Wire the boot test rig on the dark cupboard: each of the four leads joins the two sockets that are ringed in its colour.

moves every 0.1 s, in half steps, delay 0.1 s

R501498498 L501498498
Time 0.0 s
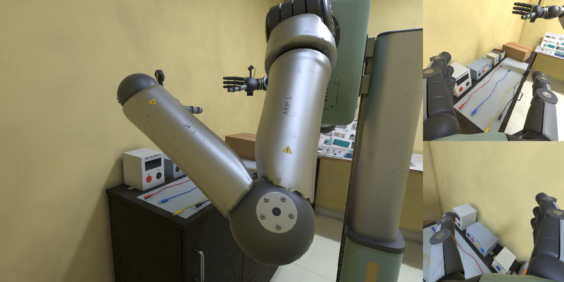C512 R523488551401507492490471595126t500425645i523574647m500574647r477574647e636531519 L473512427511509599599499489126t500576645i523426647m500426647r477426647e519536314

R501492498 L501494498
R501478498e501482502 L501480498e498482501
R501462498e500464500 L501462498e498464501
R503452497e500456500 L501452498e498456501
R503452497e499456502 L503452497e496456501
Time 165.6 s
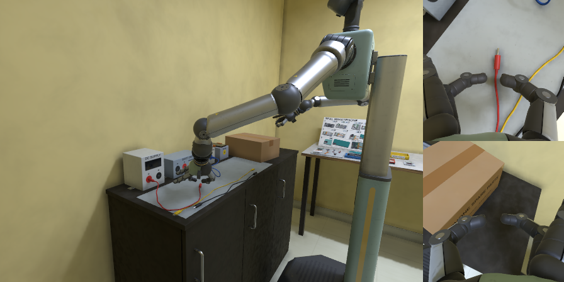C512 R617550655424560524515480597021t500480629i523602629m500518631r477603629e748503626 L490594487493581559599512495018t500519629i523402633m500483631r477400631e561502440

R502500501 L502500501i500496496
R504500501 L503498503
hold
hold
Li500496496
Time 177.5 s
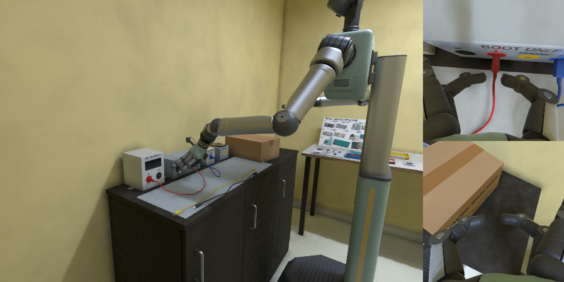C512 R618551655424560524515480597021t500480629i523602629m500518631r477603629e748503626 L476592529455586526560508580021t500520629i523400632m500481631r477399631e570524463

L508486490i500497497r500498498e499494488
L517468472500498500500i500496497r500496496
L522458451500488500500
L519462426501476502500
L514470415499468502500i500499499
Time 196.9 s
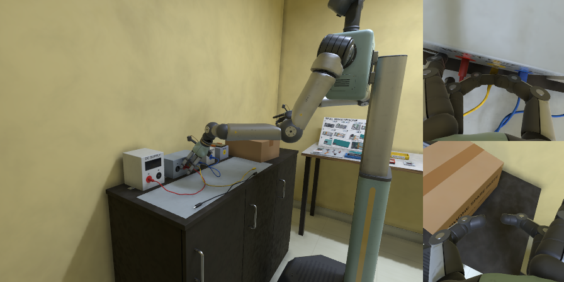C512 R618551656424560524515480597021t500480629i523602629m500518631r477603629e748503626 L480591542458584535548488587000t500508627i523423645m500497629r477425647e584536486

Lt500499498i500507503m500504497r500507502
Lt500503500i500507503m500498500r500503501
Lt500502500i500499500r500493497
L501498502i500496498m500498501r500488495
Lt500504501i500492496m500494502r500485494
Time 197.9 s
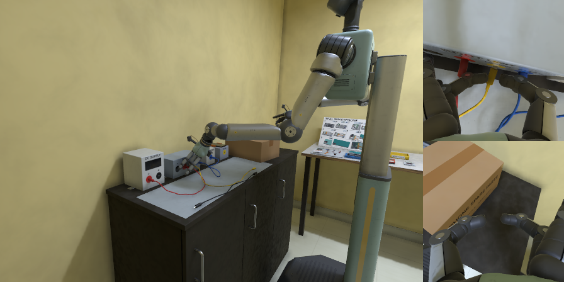C512 R618551656424560524515480597021t500480629i523602629m500518631r477603629e748503626 L480591542458584536549488586018t500518628i523402632m500483631r477404635e584536485

hold
L509494494t500499501m500501500
L519488485
L521488484t500499500
L512494491
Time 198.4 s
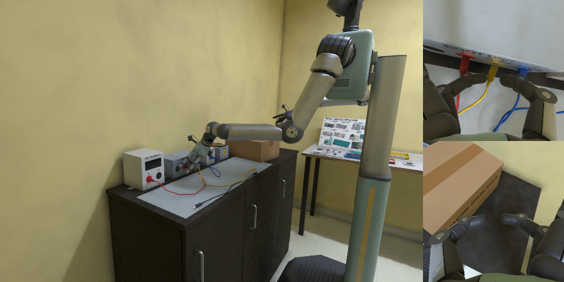C512 R618551656424560524515480597021t500480629i523602629m500518631r477603629e748503626 L482590541458584536549488586018t500519629i523398629m500483631r477398629e586537485

hold
hold
hold
hold
hold
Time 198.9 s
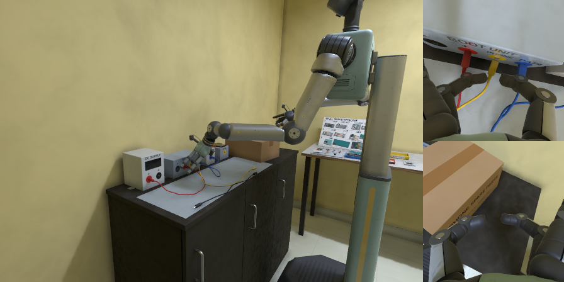C512 R618551656424560524515480597021t500480629i523602629m500518631r477603629e748503626 L483589540458584536549488586017t500518629i523398629m500483630r477398629e587537484

hold
hold
L504500499
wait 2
L499500498501500502500
L493506498500500508500
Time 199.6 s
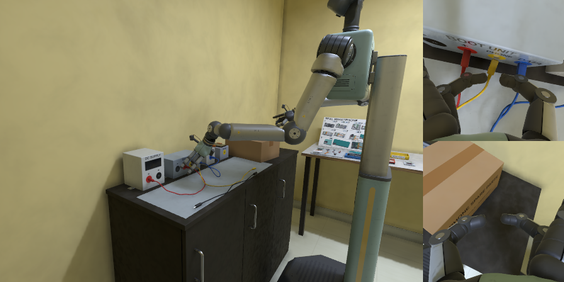C512 R618551656424560524515480597021t500480629i523602629m500518631r477603629e748503626 L483589540458584536549488586017t500518629i523398629m500483630r477398629e587537484

L487516497498498515500
L489522499498498517500
L498522499500498515500
L501514498501498510500
hold
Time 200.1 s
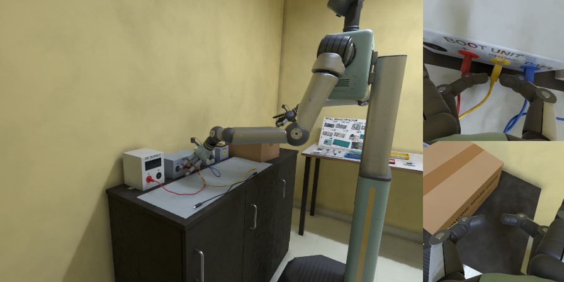C512 R618551656424560524515480597021t500480629i523602629m500518631r477603629e748503626 L481593540449579534549494587015t500518629i523398629m500485630r477398629e589538480

L499504496500500500500m500497501
hold
Lt500499500m500499501
Lt500496500m500503501
Lt500495500
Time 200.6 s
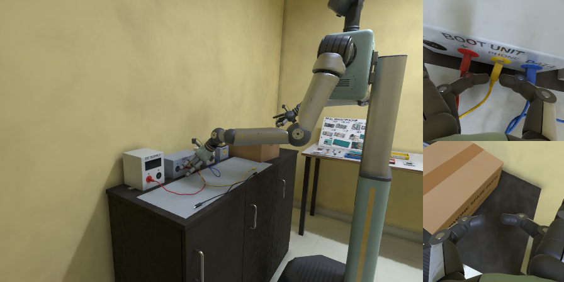C512 R618551656424560524515480597021t500480629i523602629m500518631r477603629e748503626 L481594540447578534549495587012t500517629i523398629m500487630r477398629e590538479

L499500498t500495500m500504501
Lt500496498i500501501m500506497r500501501
Lt500487492i500505504m500519488r500502502
Lt500480485i500506505m500529477r500505504
Lt500478484i500506505m500529476r500506505
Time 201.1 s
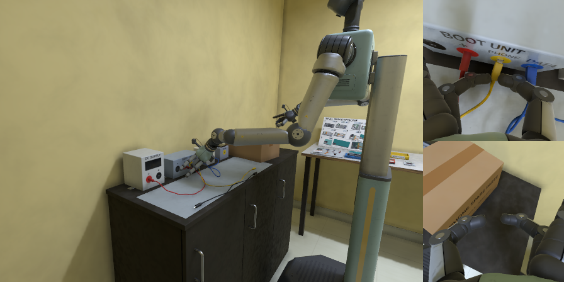C512 R618551656424560524515480597021t500480629i523602629m500518631r477603629e748503626 L481594540447578534549495587008t500515630i523400631m500489629r477399630e590538479

Lt500478483i500506505m500529476r500506505
Li500507505r500506505
Li500507505r500507505
Li500507504r500507504
Li500507504r500507504
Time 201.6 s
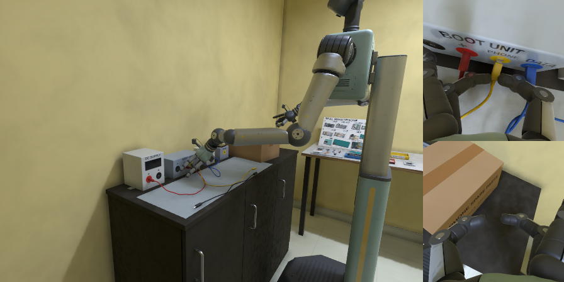C512 R618551656424560524515480597021t500480629i523602629m500518631r477603629e748503626 L481594540447578534550495587008t500515630i523410639m500489629r477408638e590538479

L499498496500498500500i500507504r500507504
L499498496500494500500i500507504r500506504
L499498498502488499500i500506503r500506503
L499498498502486499500r500507503
L498498499500488500500
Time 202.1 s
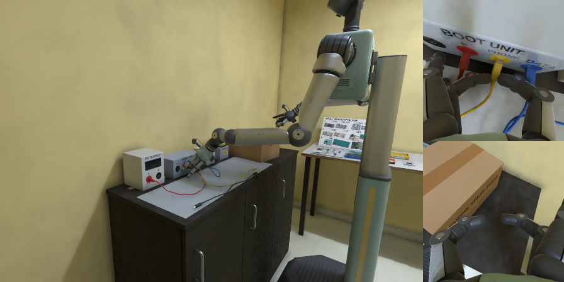C512 R618551656424560524515480597021t500480629i523602629m500518631r477603629e748503626 L482594540446578532545495589008t500515630i523420644m500490630r477418643e591538480

L498498499500490500500i500502501
hold
hold
L494498500
L490496503
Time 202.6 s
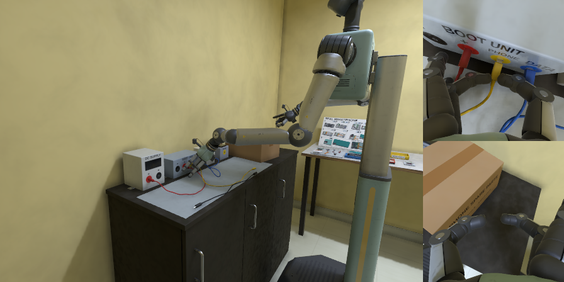C512 R618551656424560524515480597021t500480629i523602629m500518631r477603629e748503626 L482594541445578530542495591008t500515630i523422645m500490630r477422645e592539480

L486494504
L483492507
L481490507
L479490508
Lt500478484m500530475
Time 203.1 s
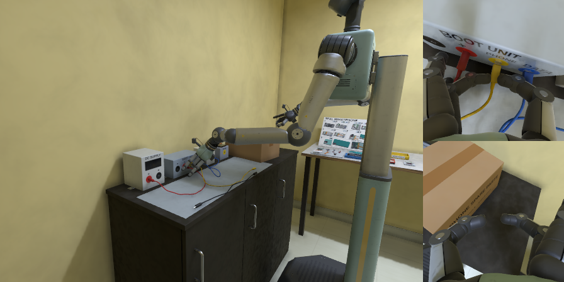C512 R618551656424560524515480597021t500480629i523602629m500518631r477603629e748503626 L481594542445578530542495591007t500514629i523422645m500490629r477422645e590538482

hold
hold
hold
L498494499
L509496495
L516498491
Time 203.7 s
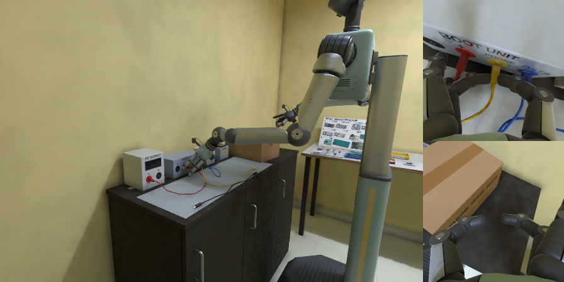C512 R618551656424560524515480597021t500480629i523602629m500518631r477603629e748503626 L481594542445578530541495591006t500514629i523422645m500490629r477422645e590538482

L519498486e514504482
L518498489
Lt500480486i500501500m500529478r500501501
Lt500483489i500503501m500525483r500503502
Lt500486492i500505502m500521487r500506502
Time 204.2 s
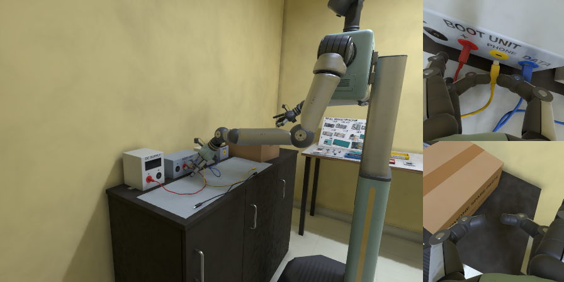C512 R618550655424560524515480597021t500480629i523602629m500518631r477603629e748503626 L484593540444578529541495591005t500513628i523423646m500490629r477423645e593539479

Lt500489494m500516491r500504502
Lt500489494i500501500r500501500
Li500498499m500517490r500497499
L508494492
L522488482498502501500i500497499r500497499
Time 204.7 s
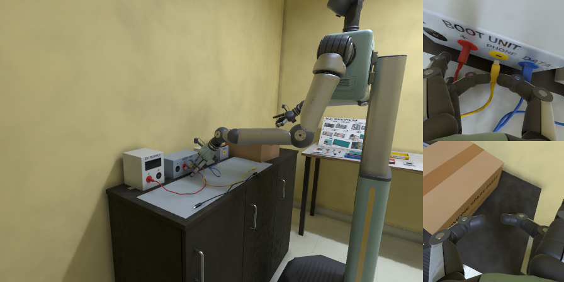C512 R618551656424560524515480597021t500480629i523602629m500518631r477603629e748503626 L484593540444578529541495591006t500513629i523426646m500489630r477425646e593539479

L528474472496504501500
L516450458495508504500
L492440442493510504500
L467462424490510503500t500487492i500499499m500520487
L449486412488512503500t500486492e460482474
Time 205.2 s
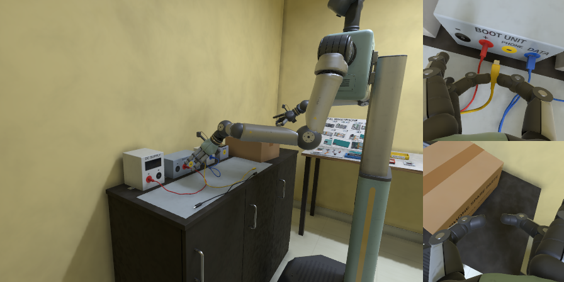C512 R618551656424560524515480597021t500480629i523602629m500518631r477603629e748503626 L486583529444578529546501589006t500513629i523423646m500489630r477423645e598540474

L442494408488512503500t500489494m500517490e451478466
L444500408490512503500e453476465
L450514416490512503500
L462534436491510505500
L480564466491508505500
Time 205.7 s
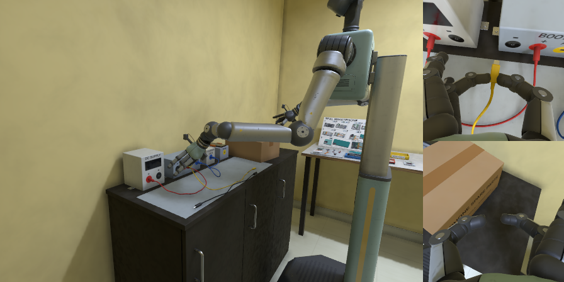C512 R618551655424560524515480597021t500480629i523602629m500518631r477603629e748503626 L471585506445579527556511582006t500513629i523423645m500489631r477423645e586535466

L495576491492508502500t500487492m500520487
L502560499494506502500t500485490m500523484
L502534499t500483488m500526481
L504522499t500485491i500501501m500522485r500501500
L502514499499500502500t500489494i500502501m500517490r500502501
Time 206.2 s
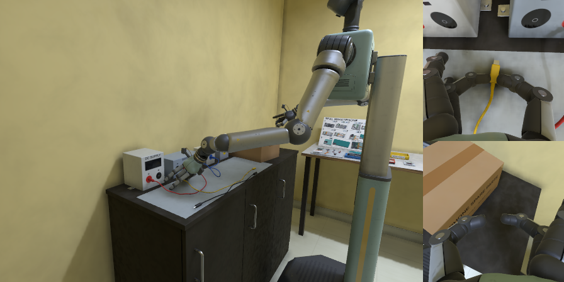C512 R618551656424560524515480597021t500480629i523602629m500518631r477603629e748503626 L469600504445579526560515579006t500513629i523423645m500489630r477423645e583533464

Lt500487492i500501501m500520487r500501501
Lt500485490m500523484r500501501
Lt500483488i500499500m500526481
Lt500481486m500528478
L503504497t500488493m500519489r500501500
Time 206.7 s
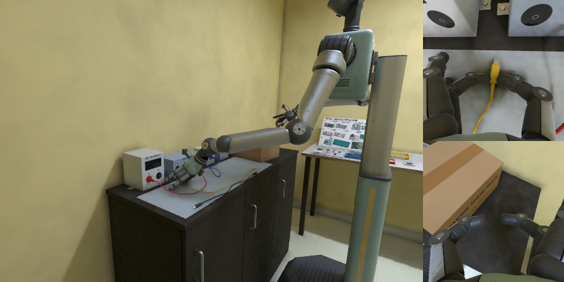C512 R618551656424560524515480597021t500480629i523602629m500518631r477603629e748503626 L469601504444579525559518578006t500513629i523423646m500489630r477421645e583533465

L503504497503500497500t500498499i500501500m500504498
Lt500501500m500501500r500501500
Lt500501500m500500499r500501501
Lt500501500m500500499
Lt500501500m500500499
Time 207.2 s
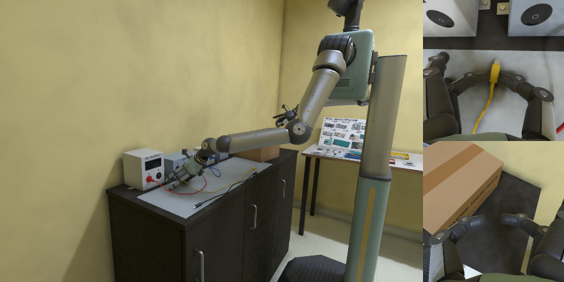C512 R618551656424560524515480597021t500480629i523602629m500518631r477603629e748503626 L469601504444579525560517578010t500515629i523424646m500487631r477419644e583533465

Lt500504499m500497499
Lt500507500i500489495m500493499r500495497
Lt500506499i500483491r500483489
Lt500503500i500483490m500497500r500482488
Li500487491r500483487
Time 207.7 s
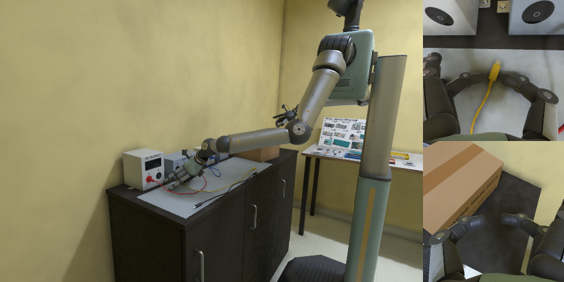C512 R618551656424560524515480597021t500480629i523602629m500518631r477603629e748503626 L469602504444579526560517579022t500521629i523412640m500481630r477409638e583533465

Lt500499500i500489492r500491493
Lr500497497
Li500496496
Li500498498
Lr500499500
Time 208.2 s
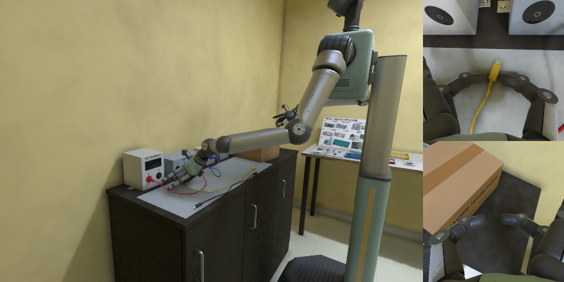C512 R618551655424560524515480597021t500480629i523602629m500518631r477603629e748503626 L469602504445579526560516579021t500520629i523399630m500481630r477398630e583533465

hold
L502494499
L502482499
L502472499
L501468498
L501470498
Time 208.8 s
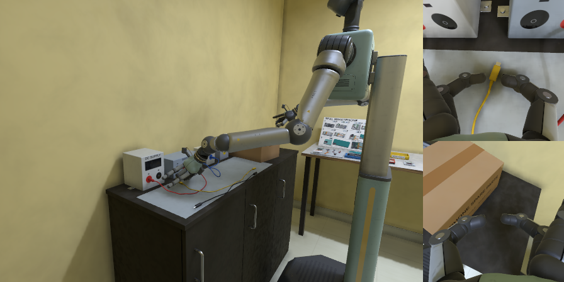C512 R618551655424560524515480597021t500480629i523602629m500518631r477603629e748503626 L469598504445579526560516579021t500520629i523397629m500481630r477397629e584533464

L501482498
hold
hold
L501498496500512500500
L502498493500524500500
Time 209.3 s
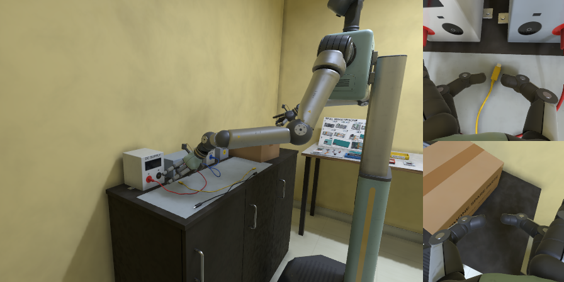C512 R618551655424560524515480597021t500480629i523602629m500518631r477603629e748503626 L469595504445579526560516579021t500520629i523397629m500481630r477397629e584533464

L499498490500528500500
L500500492500526500500
L500500492500526500500
L502500491500526500500
L503498495500516500500
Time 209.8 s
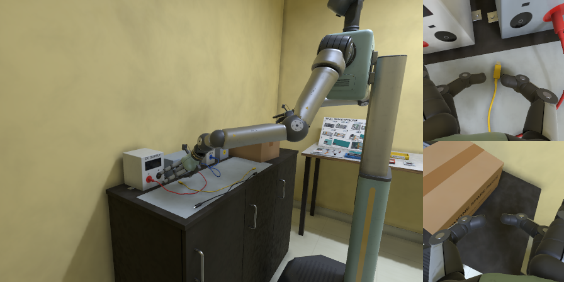C512 R618551655424560524515480597021t500480629i523602629m500518631r477603629e748503626 L469595502452579538576516562021t500520629i523397629m500481630r477397629e578529460

hold
hold
hold
L502520499
L502542501
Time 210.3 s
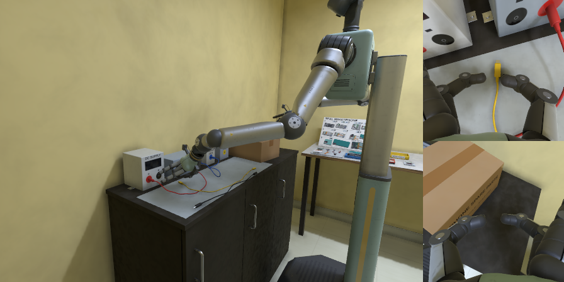C512 R618551655424560524515480597021t500480629i523602629m500518631r477603629e748503626 L469595502455579542581516557021t500520629i523397629m500481630r477397629e575527459

L502540501
L500522500
L502510499
hold
hold
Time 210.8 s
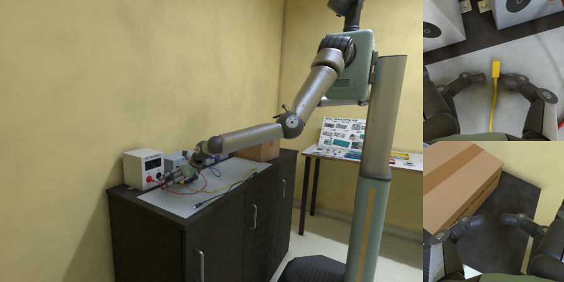C512 R618551656424560524515480597021t500480629i523602629m500518631r477603629e748503626 L469602502455579542581516557020t500519628i523397629m500481630r477397629e574527462

Lt500502502
Lt500500502m500502500
Lt500497501m500505500
hold
Lt500497501m500505500
Lt500497501m500505500
Lm500505500
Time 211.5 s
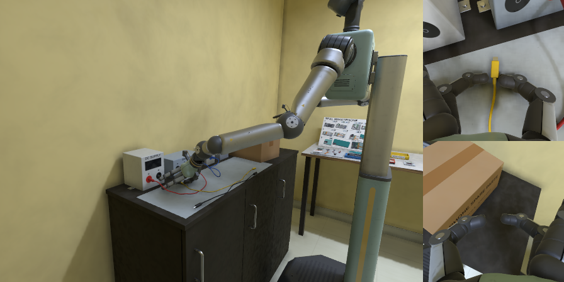C512 R618551656424560524515480597021t500480629i523602629m500518631r477603629e748503626 L470602503455579542581516557013t500516628i523397629m500486630r477397629e574527462

Lt500497501m500505500
Lt500502501m500501500
Lt500499499i500502502m500504497r500502501
Li500505504m500505497r500504503
Lt500497499i500506505r500506505
Li500506505m500506497
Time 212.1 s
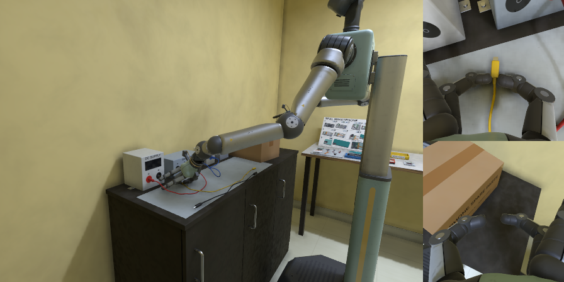C512 R618551656424560524515480597021t500480629i523602629m500518631r477603629e748503626 L469602503455579542581516557007t500515628i523399631m500490630r477400631e574527462

Lt500496499i500506505m500507497r500505504
Li500506505r500506505
Lt500495499m500508496r500507505
R497498497 Lt500495498i500501501m500509495r500504503
R477500485 L501498498t500494498i500497498m500510495r500500499
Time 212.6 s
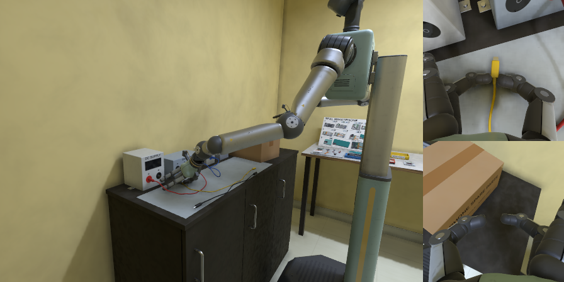C512 R618551656424560524515480597021t500480629i523602629m500518631r477603629e748503626 L469602502455579542581516557007t500515628i523407638m500490630r477407637e574527462

R455504471499500502500 L501490498t500493497m500511494r500499499
R433504460497500503500 L501484498m500512493r500501500
R423504453497500503500 L501476498t500492496m500513493r500502501e501496489
R417506448497498503500 L502458499502496499500t500491495i500501500m500513492r500505503e505498486
R417508448497498505500 L505440503501492498500t500490494i500502501m500514492r500506504
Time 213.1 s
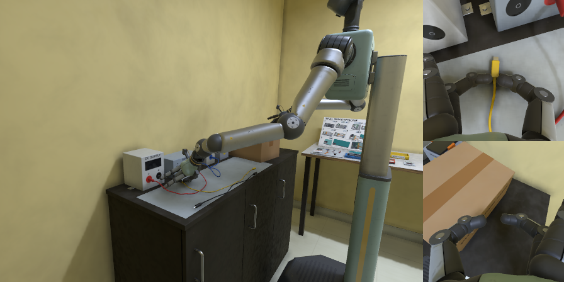C512 R604552648423559523515482597021t500480629i523602629m500518631r477603629e737514626 L469599502455579541581516557006t500515629i523406636m500491631r477409638e575527460

R416506450495500505500 L517424516503488497500i500502501m500515491r500506503
R416506450495500505500 L528416536505484496500t500489493i500501500r500506503
R418506450495498505500 L545442558507482494500m500516490r500505503
R418506452 L556470576507482494500t500488493m500517489
R418506452497500503500e418532475 L565490586507480494500t500488492i500495497m500518488r500501500
